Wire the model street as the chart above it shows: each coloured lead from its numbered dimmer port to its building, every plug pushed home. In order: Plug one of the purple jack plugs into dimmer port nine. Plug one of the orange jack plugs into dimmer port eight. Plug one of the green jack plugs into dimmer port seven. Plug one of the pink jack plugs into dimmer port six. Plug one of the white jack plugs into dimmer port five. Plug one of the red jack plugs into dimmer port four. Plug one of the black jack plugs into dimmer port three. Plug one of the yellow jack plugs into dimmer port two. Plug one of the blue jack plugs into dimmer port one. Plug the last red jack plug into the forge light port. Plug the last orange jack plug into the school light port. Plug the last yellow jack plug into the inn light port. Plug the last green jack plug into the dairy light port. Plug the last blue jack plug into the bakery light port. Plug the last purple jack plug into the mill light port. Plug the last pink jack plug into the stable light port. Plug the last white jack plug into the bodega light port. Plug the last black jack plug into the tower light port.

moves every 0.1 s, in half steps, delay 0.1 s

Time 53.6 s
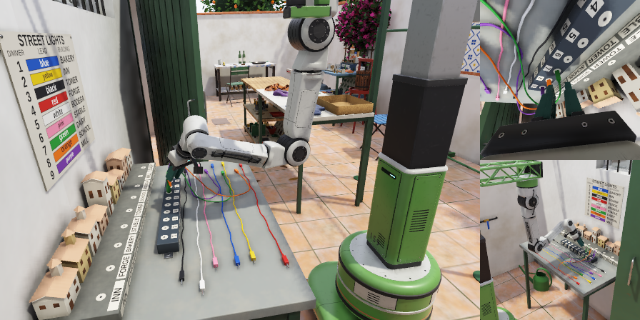C522 R440615491452584526439489421021e545594491

R535446456450510502500
R542458445445510497500
R546470436446508490500
R549482427447504484500
R548492423448502480500
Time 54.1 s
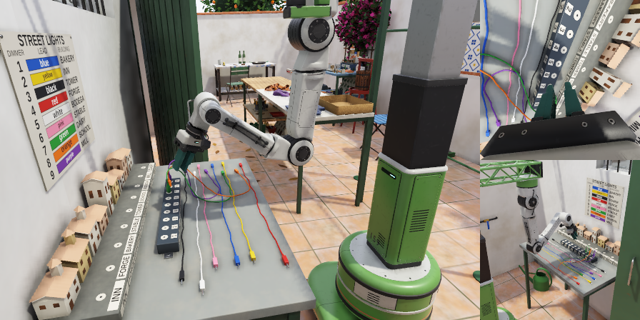C522 R451605476457589488432459439021e549595492

R548498421450502476500
R550506421453502469500
R550512419456502465500
R548518419457504462500
R548526417459504460500
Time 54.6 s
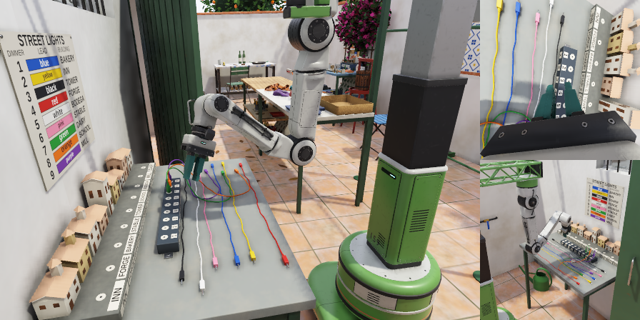C522 R464607455480585452419458459021e551595492

R546534418461504458500
R543540416465506457500
R542550418466508455500
R540562419468508454500
R533568428473508458500
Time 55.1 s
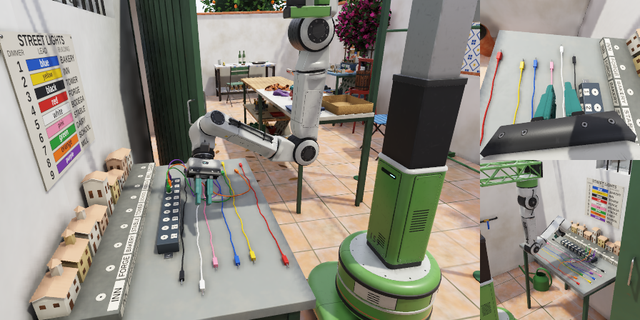C522 R474617435505571429406480473021e553595492

R525568441480508465500
R517564455486506476500
R511558466492504485500
R507540479
R503518491500502498500
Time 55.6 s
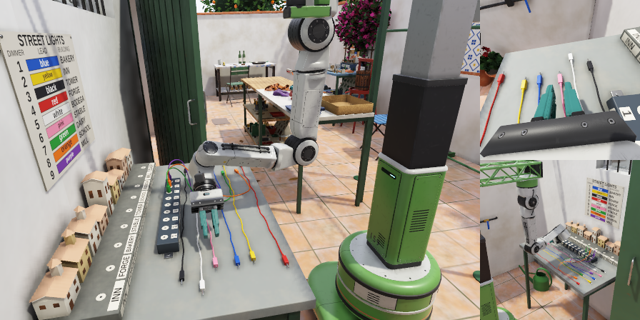C522 R479634422517557420402500479021e552595492

hold
hold
hold
R503504483
R507508467
R510514460
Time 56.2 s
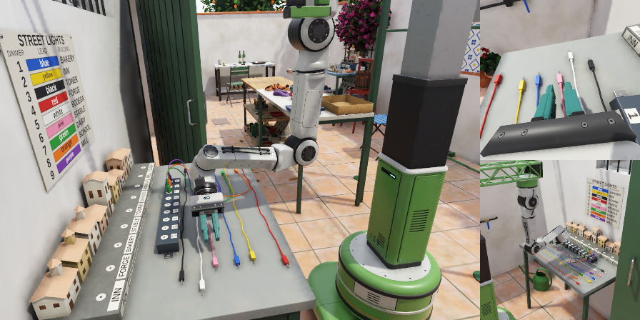C522 R480635419517557420402500480021e552595491

R508518462
R505520471
R505520479
R504518485
R502518489
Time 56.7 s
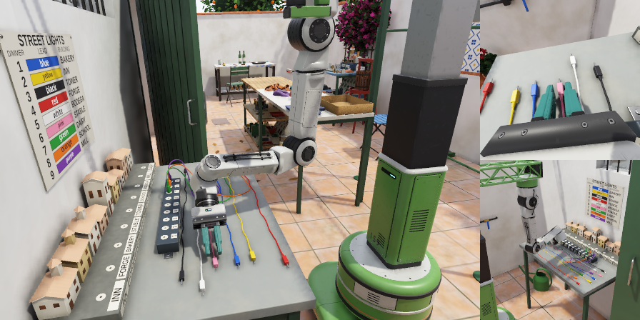C522 R481639412517557420402500480021e550595491

R501510496
hold
hold
R500500500500502500479
hold
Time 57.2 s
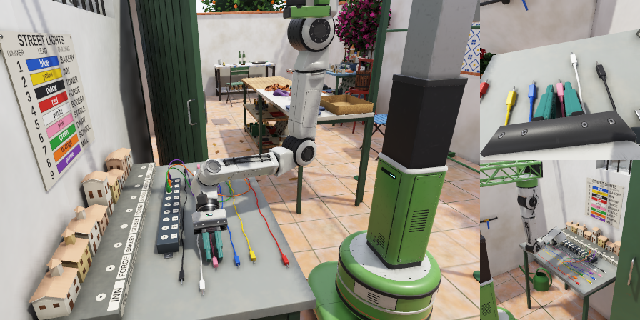C522 R482642411516557420402500480021e550595490

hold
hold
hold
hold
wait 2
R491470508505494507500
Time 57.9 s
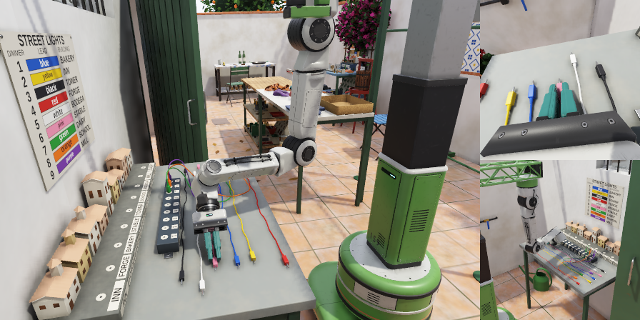C522 R482642410516557420402500480011e550595490

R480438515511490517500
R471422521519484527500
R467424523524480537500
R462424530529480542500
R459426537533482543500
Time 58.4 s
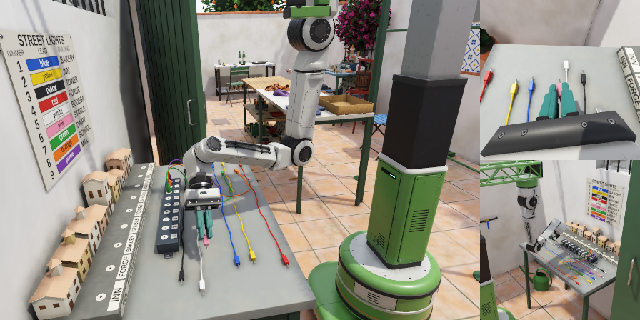C522 R474624416509574433409479465011e546594489

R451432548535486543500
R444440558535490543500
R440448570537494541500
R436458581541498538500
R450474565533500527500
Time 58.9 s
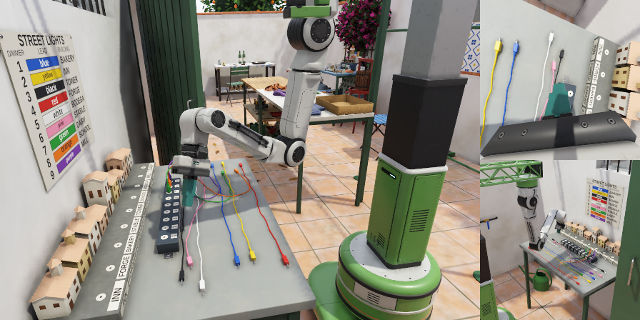C522 R459608433481590461424462448000e540593486

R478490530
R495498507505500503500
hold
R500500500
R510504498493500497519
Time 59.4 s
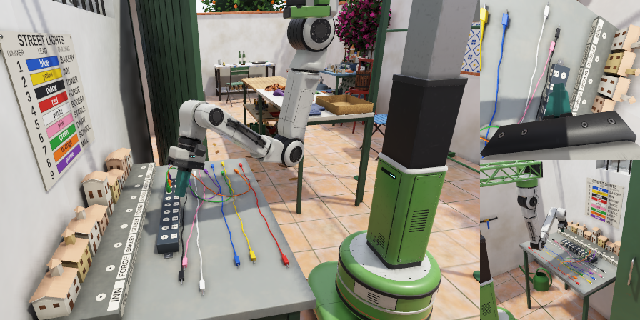C522 R457607437476592468426462445000e539593486

R528510496478502491500
R537518492465506485500
R535526488458512478500
R526530484457518474500
R516534483461526470500
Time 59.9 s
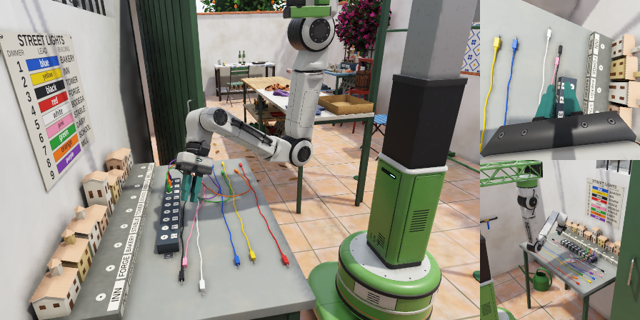C522 R464612435485583446418459461019e547595490

R511536482465530469500
R507534481467534469500
R505534479471536470500
R501536480473538472500
R499538480473540472500
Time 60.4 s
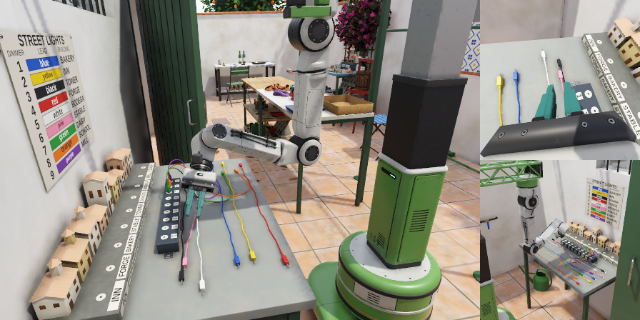C522 R466622429485566426402481502019e556595492

R498542478476544474500
R496544474480538479500
R496546472488524488500
R495538479493512495500
R498520488498504498500
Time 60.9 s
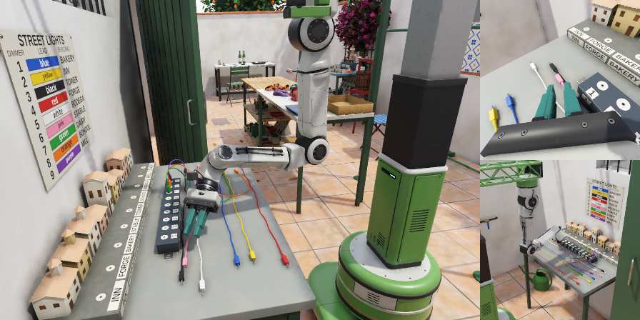C522 R465633423475558422405499530019e561595493

hold
hold
hold
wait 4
R494502485500500500505
R489506467
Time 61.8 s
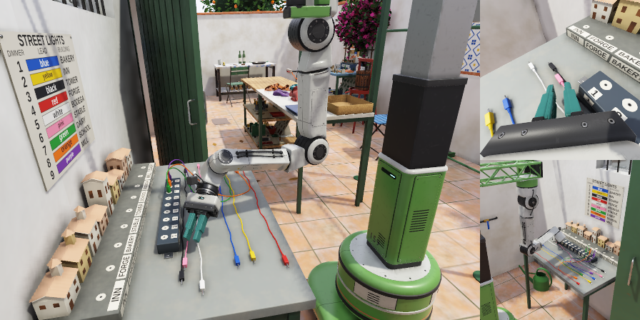C522 R464635421475557422405500531019e560595493

R486510462
R490514465
R492518473
R495520479
R497518484
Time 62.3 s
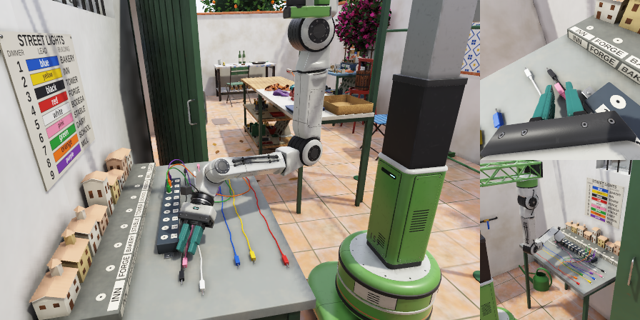C522 R461638413475557422405500531024e555595491

R500516490
R501510496
hold
R500500500
hold
R500500500500500500476
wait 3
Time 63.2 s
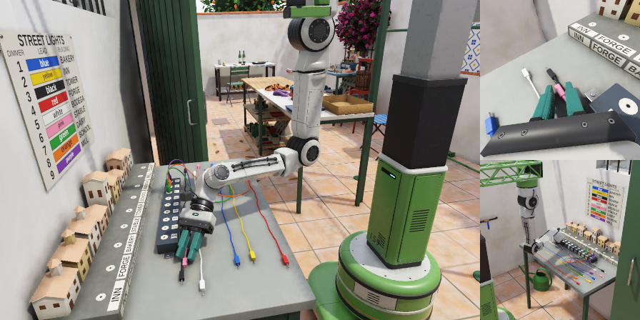C522 R461641411475557422405500531024e554595491

hold
hold
hold
hold
hold
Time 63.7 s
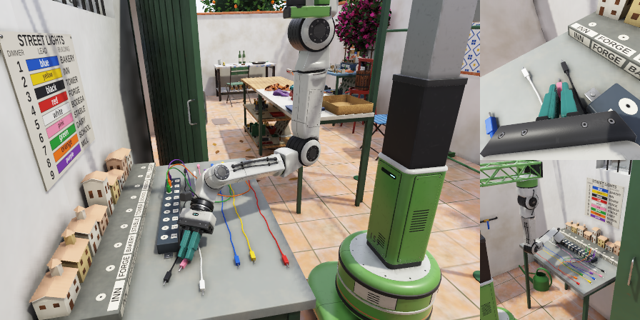C522 R461641411475557422405500531011e554595491

hold
R500500500500500500510
R500500500500500500507
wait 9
R500500498
R499502496
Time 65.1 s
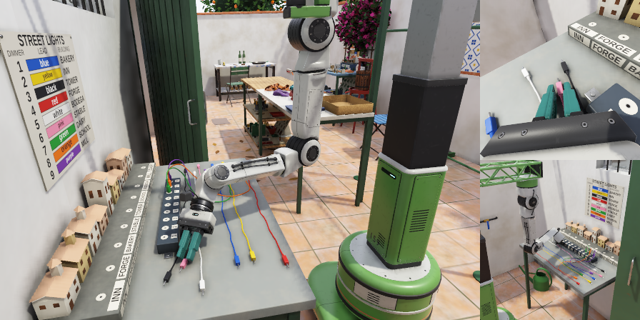C522 R461641411475557422405500531018e554595491

R499504496
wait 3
R500498500500500500482
hold
hold
R500500500
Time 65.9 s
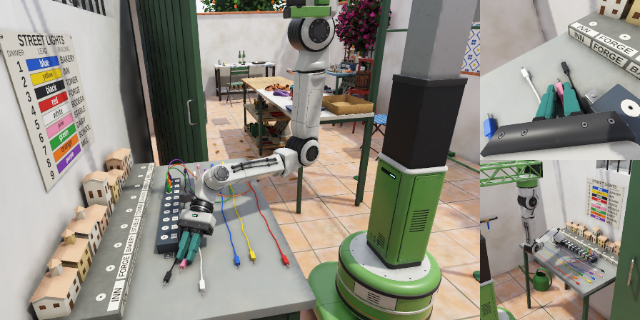C522 R461642411475557422405500531018e553595491

hold
hold
hold
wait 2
R489470508506498509500
R478438514513496520500
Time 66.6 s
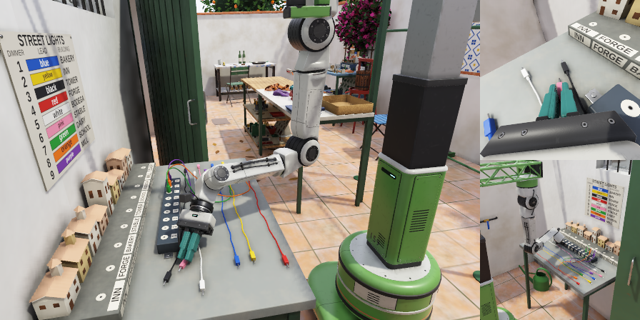C522 R460640411474558423405497530011e553595491

R475424518521492533500
R473426523527492540500
R470428529533494543500
R467432534537496541500
R463434544541498538500
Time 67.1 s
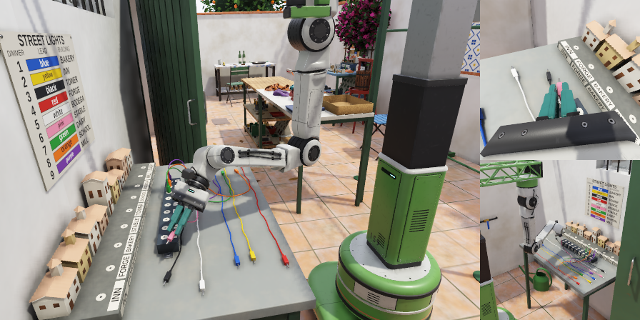C522 R453622417459564435410462520011e554595491

R458438555542500536500
R456446568545502529500
R454456578550506524500
R455468588553508518500
R459476596554508510500
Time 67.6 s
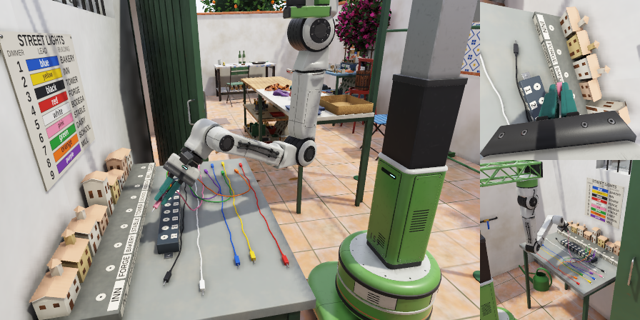C522 R441607437438572468425434495011e548595489

R466484601555508501500
R471490600556506493500
R481496598554504485500
R487502595554504481500
R490510589551502478500
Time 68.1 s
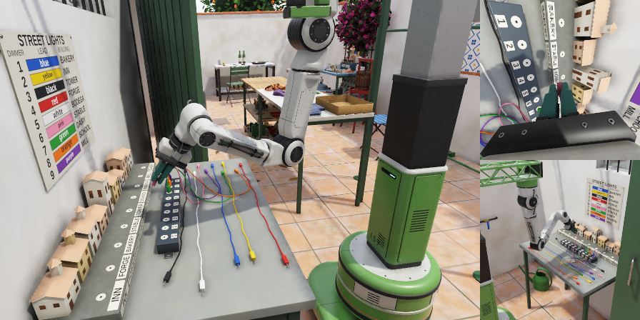C522 R434604461441581505422445470011e539593487

R495520582550498472500
R500532573548496468500
R502542564544494469500
R506552550538492470500
R508558535532492473500
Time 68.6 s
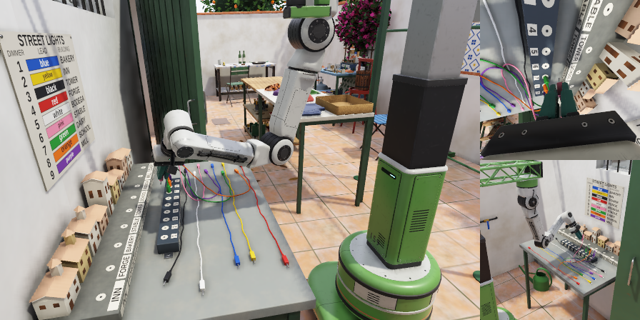C522 R434614481464583542414488450011e529591486

R507554521520494483500
R506548511507498493500
R505540505
R502532502
R502518502
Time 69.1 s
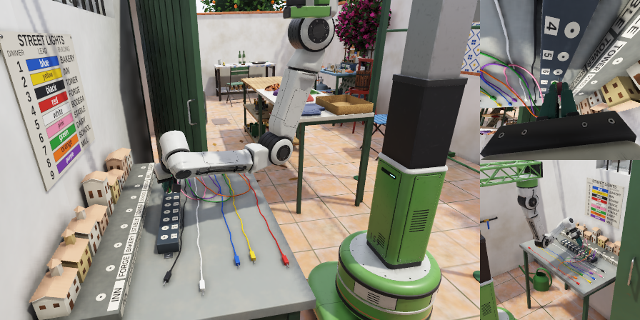C522 R435626485470582549415500447011e530591486

hold
hold
hold
R500502498
R502506498
R502508498
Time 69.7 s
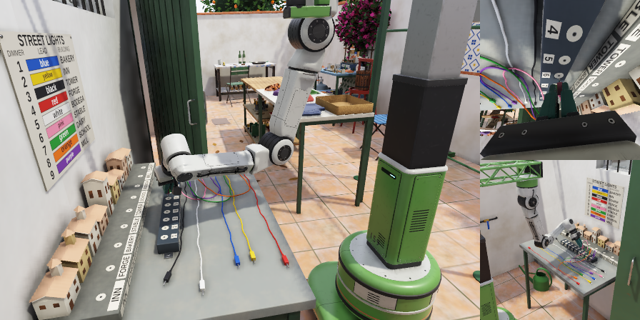C522 R435627485470582549415500447011e530591486

R500510500
R500510500
R500508500
R500506500
hold
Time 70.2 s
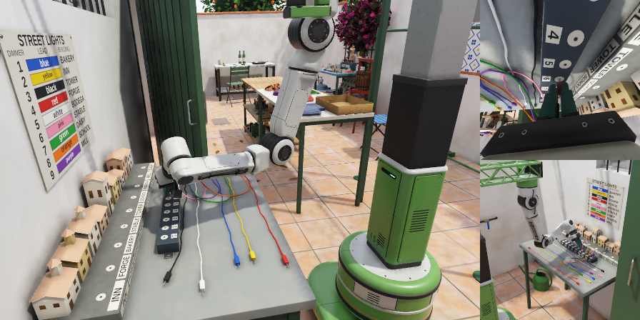C522 R435629484469582549415500448011e530591486

hold
R500512500
R502520500
R502522500
R502524498
hold
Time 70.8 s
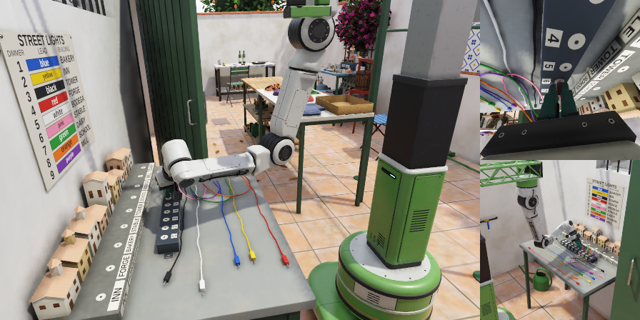C522 R435631484469581550415499448011e531591486

R502514500
R502508500
R502502502
R502500502
hold
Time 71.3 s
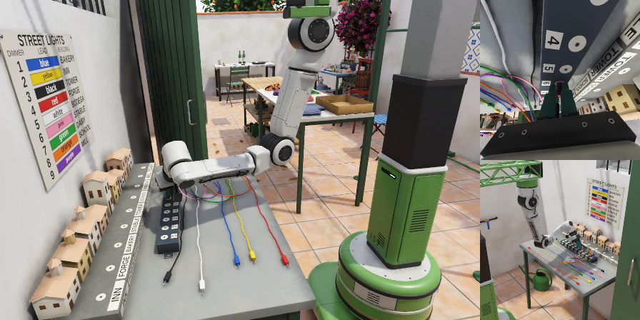C522 R435632484469581549415499447011e531591486

R502500500
hold
R502500500500500498510
hold
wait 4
R500494498
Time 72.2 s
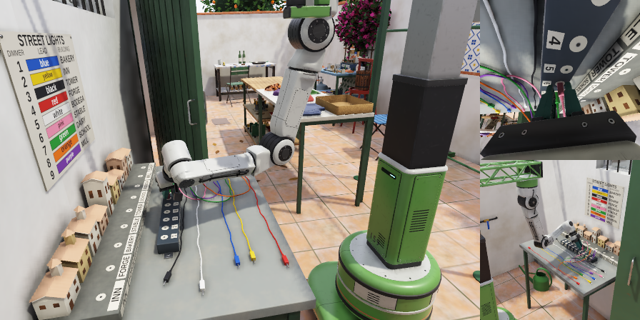C522 R436632484470582549415500447021e531591486

R505466491
R511436482498500500500
R518414471491502506500
R524408460479502509500
R532416444463504512500
